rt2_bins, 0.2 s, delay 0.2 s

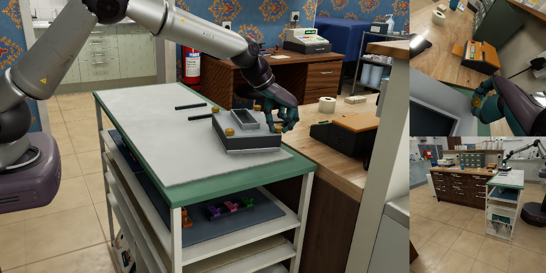R 730 -61 939, -1 2 -100, 96 -27 -1, 15, tips 13 32 124, 23 62 125, 6 63 125, -10 41 57, -22 41 51. Base. Camera 217 -825 1294, 33 86 -40, 93 -36 2

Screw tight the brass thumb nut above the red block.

0 128 128 128 128 127 76 254 128 128 128 128 128 128 128 128 128 128 128 128 128 128 128 128 128 128
